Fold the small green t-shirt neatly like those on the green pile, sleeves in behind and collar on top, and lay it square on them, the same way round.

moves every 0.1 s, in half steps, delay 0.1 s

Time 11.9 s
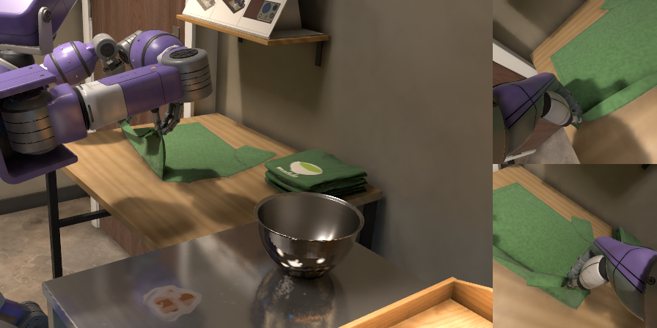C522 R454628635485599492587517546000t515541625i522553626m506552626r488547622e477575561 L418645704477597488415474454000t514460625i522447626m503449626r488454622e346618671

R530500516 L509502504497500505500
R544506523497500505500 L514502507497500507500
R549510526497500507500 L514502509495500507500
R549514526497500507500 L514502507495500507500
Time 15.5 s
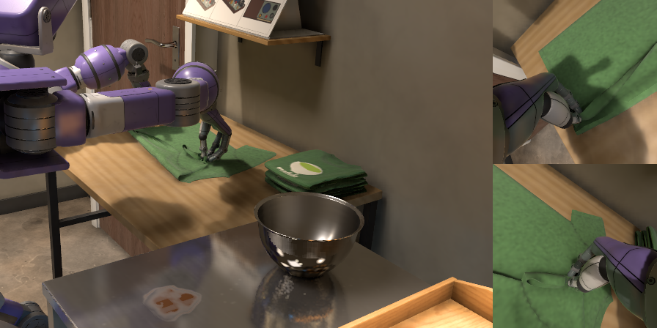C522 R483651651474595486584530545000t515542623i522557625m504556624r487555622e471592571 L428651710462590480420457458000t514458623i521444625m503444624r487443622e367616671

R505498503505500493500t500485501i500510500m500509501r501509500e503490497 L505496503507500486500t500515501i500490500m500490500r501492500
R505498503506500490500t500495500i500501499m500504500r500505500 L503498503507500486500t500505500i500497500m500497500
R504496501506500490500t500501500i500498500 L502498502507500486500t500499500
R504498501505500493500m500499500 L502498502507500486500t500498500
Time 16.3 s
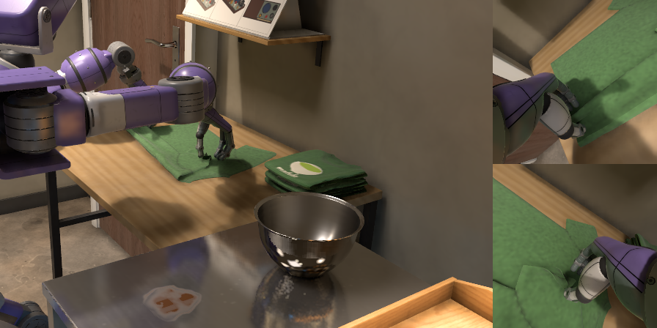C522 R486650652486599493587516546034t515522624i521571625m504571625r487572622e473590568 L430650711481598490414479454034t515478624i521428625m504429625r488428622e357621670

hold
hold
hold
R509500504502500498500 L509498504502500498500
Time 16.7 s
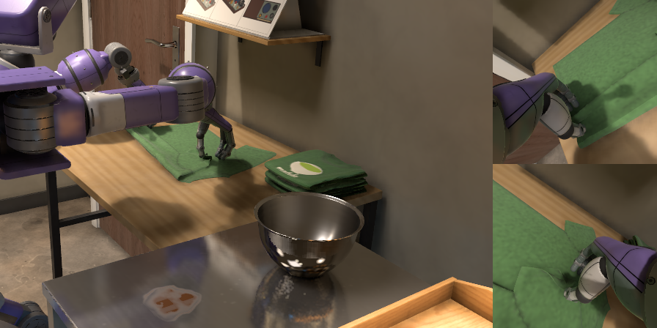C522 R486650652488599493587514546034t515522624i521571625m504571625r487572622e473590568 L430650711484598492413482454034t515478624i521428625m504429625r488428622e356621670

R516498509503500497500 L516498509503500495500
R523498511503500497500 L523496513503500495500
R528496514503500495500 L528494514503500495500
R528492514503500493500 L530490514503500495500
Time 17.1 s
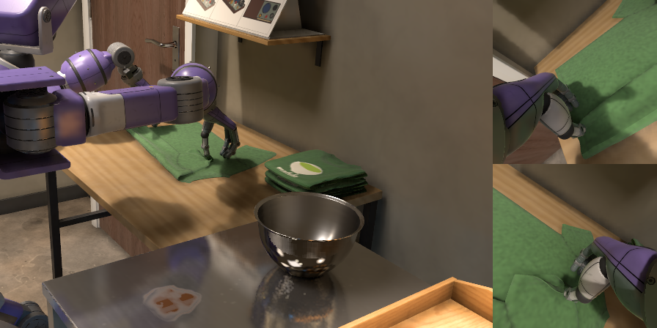C522 R490649654490599495588511547034t515522624i521571625m504571625r487572622e473590569 L434649713487599493412486454034t515478624i521428625m504429625r488428622e358621670

R527486512505500493500 L531486511505500493500
R528480508504500491500 L533480509504500491500
R528474504504500491500 L535474502504500491500
R523468501504500491500 L536468496505500493500
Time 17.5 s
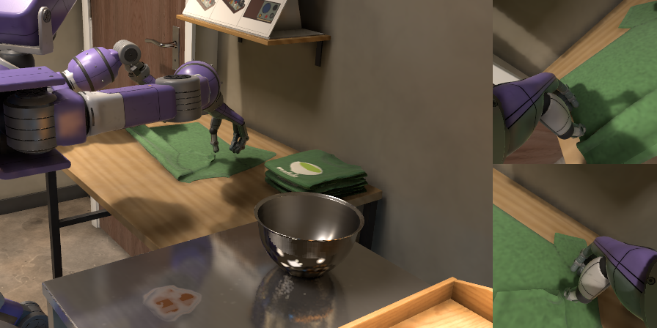C522 R496646657495600497588505547034t515522624i521571625m504571625r487572622e472590571 L441646715493600496412491454034t515478624i521428625m504429625r488428622e364620670

R520464496505500493500 L537468490505500493500
R517466494503500495500e508476488 L535466484504500491500
R513468493 L530468479504500491500
R509472494 L526472480
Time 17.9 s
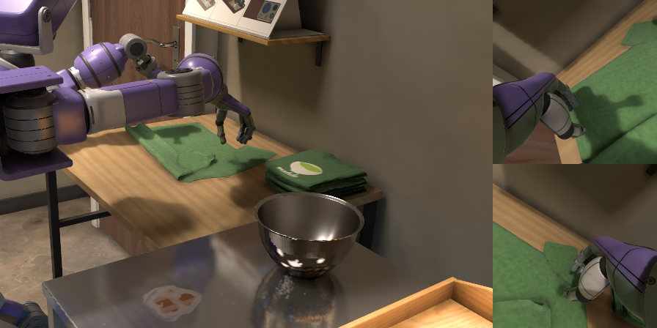C522 R500639656500600500588500547034t515522624i521571625m504571625r487572622e473586569 L449639713498600499412498453034t515478624i521428625m504429625r488428622e368619670

R505480495 L522480481502500498500
R503488497 L512490489
L503496497
R500500500
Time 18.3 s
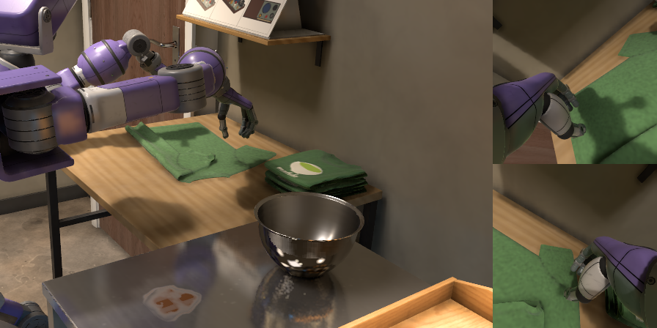C522 R501635655500600500588500547034t515522624i521571625m504571625r487572622e474583568 L453635710500600500411500453034t515478624i521428625m504429625r488428622e371618670

hold
hold
R500500498 L502500498
R501500496 L501500494 B501502500
R502500491 L500500492 B502503500
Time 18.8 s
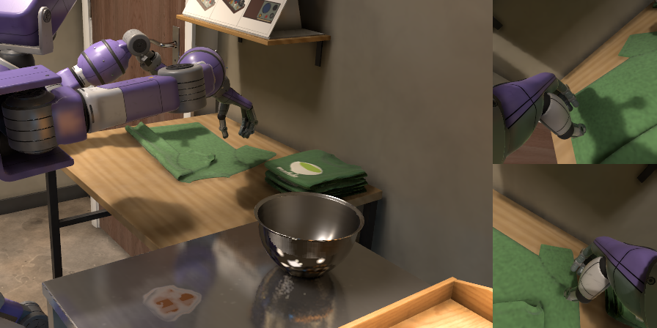C522 R501635655500600500588500547034t515522624i521571625m504571625r487572622e474583567 L453635710500600500412500453034t515478624i521428625m504429625r488428622e371618670

R500500490 L500502492 B503505500
R499500488 L499502488 B504506500
R500500484 L500500484 B505507500
R500502482 L500500482 B505508500
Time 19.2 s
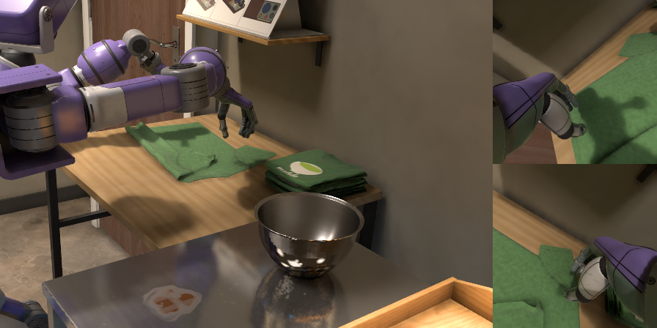C522 R501635655500600500588500547034t515522624i521571625m504571625r487572622e475583567 L453635710500600500412500453034t515478624i521428625m504429625r488428622e370619672

R502502479 L502500479 B506509500
R501500475 L501500475e492502500 B506510500
R501500475 L501502475e492502500 B507511500
R502500473 L500500473e494504499 B507512500
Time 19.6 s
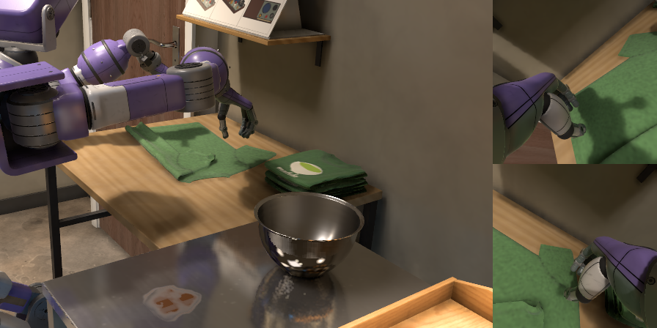C522 R501635655500600500588500547034t515522624i521571625m504571625r487572622e478582567 L453635710500600500412500453034t515478624i521428625m504429625r488428622e369620676

R502500471 L502500471 B508512500
R501500469 L501500469 B508513500
R501500467 L501500467 B509513500
R501500467 L501500467 B509514500
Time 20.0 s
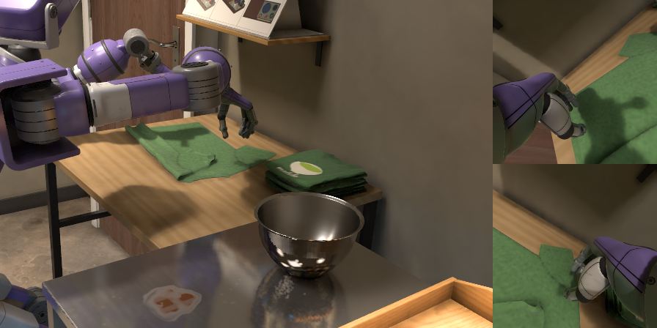C522 R501635655500600500588500547034t515522624i521571625m504571625r487572622e481582567 L453635710500600500412500453034t515478624i521428625m504429625r488428622e367621682

R501500467 L501502467 B509514501
R501500467e511490469 L501500467 B509515501
R501498467 L501500467 B509514500
R503500467 L503500467 B509514500
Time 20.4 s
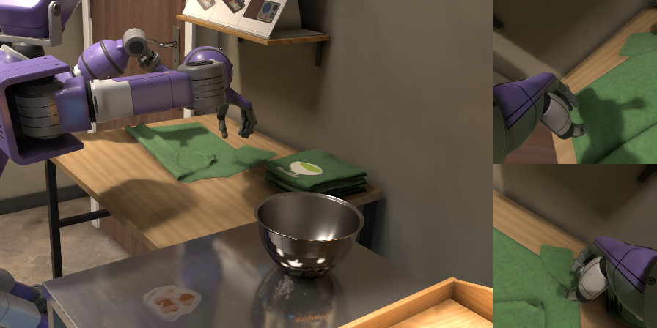C522 R501635655500600500588500547034t515522624i521571625m504571625r487572622e484581568 L452635710500600500412500453034t515478624i521429625m504429625r488428622e366623688

R503502467 L503502467 B509514500
R501500469 L501500469 B509513500
R500500471 L500500471 B508513500
R502500471 L501498469 B508513500
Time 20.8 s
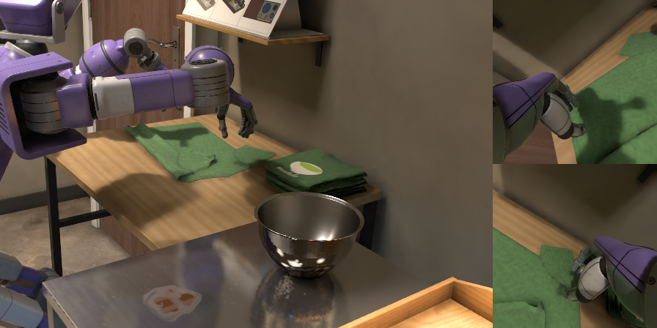C522 R501635655500600500588500547034t515522624i521571625m504571625r487572622e486580568 L453635710500600500412500453034t515478624i521428625m504429625r488428622e366625695

R502500471 L502500471 B508512500
R501500475 L501502475 B507510500
R503500475 L501500475 B506510500
R500498480 L501498477 B506509500
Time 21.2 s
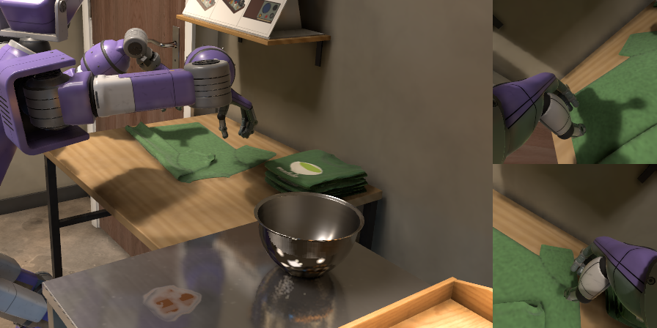C522 R501635655500600500588500547034t515522624i521571625m504571625r487572622e487580568 L453635710500600500412500453034t515478624i521428625m504429625r488428622e367626700

R498498484 L500500484 B505508500
R500500484 L501500485 B504507500
R501502485 L501500487 B503506500
R500500490 L500500490 B503504500
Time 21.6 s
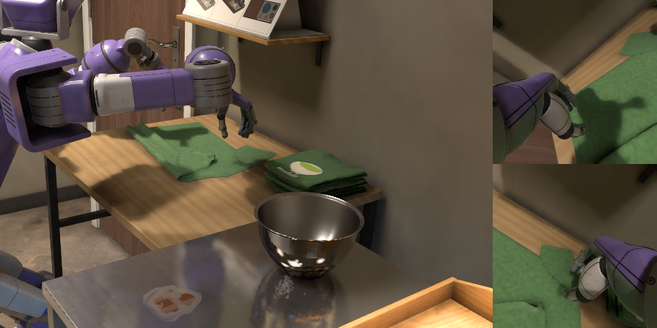C522 R501635655500600500588500547034t515522624i521571625m504571625r487572622e487581568 L452635710500600500412500453034t515478624i521428625m504429625r488428622e367627703

R501500494e500492492 L500500492 B502503500
R501500496
hold
hold
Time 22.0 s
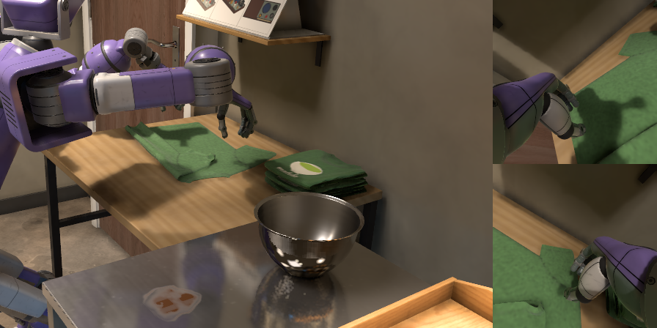C522 R501635656500600500588500547034t515522624i521571625m504571625r487572622e487580568 L452635710500600500412500453034t515478624i521428625m504429625r488428622e367627705

hold
hold
hold
R510506508 L508506508
R522512518 L516512519
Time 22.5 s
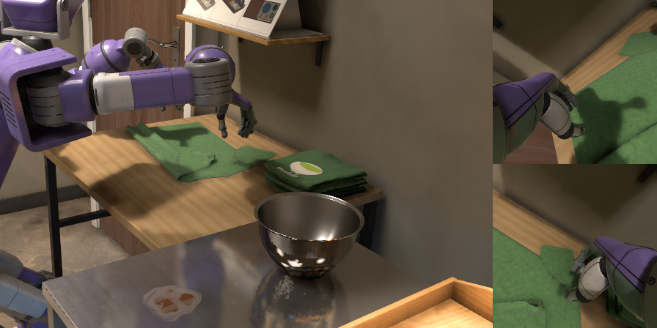C522 R501635655500600500588500547034t515522624i521571625m504571625r487572622e487580568 L452635710500600500412500453034t515478624i521429625m504429625r488428622e367627705

R534518525 L523518530
R537518529 L526520533
R541522530 L527522537
R542524534 L529522539
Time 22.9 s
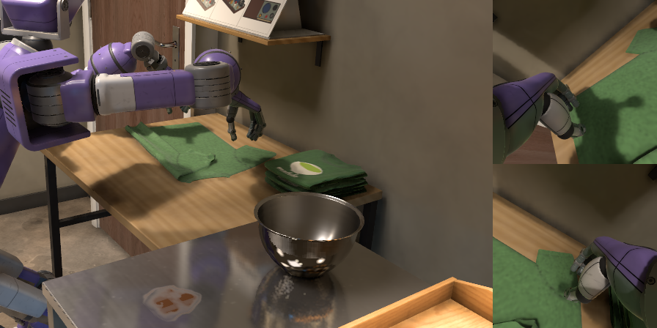C522 R508639661499600500588501547034t515522624i521571625m504571625r487572622e487582573 L457639717500600500412500453034t515478624i521429625m504429625r488428622e370627704

R544524533e492512539 L531522538
R544524533 L531524540
R542520532 L529522537
R539520530 L526520535
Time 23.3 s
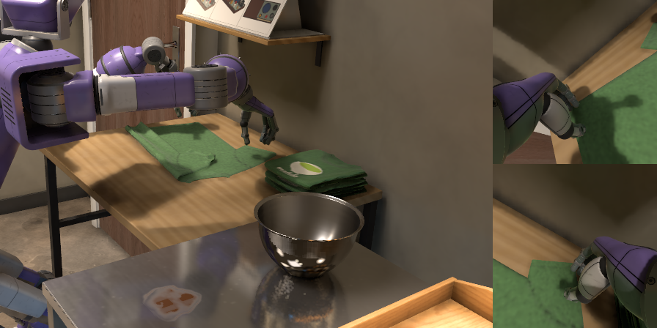C522 R517644668499600499588501547034t515522624i521571625m504571625r487572622e485586581 L464644725500600500412500453034t515478624i521429625m504429625r488428622e374626703

R534518525 L523518530
R527516521 L519514522
R515508511 L511508512
hold
